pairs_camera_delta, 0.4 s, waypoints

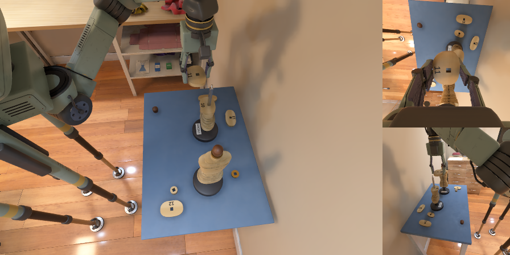R 15 -164 561, -3 51 86, 99 -13 10, 57. Base. Camera 1518, 1 -51 -86

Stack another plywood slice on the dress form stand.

position x=+45 y=+11 z=-1 rotation rx=+0.3 ry=+2.5 rz=+3.2 grip=-6
